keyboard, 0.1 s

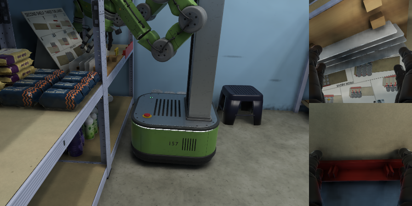R -529 316 1727, -21 98 2, -6 0 -100, 126, tips 18 -74 147, 18 74 147, -18 81 144, -18 -80 144. L -265 226 1190, -40 91 12, -47 -9 -88, 126, tips 18 74 147, 18 -74 147, -18 -74 147, -18 74 147. Base. Camera 817, 1 39 92, 100 -3 0

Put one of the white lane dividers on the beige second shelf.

R> r9 thumb 0 3 0 index 0 -3 0 middle 0 -6 1 ring 0 6 2
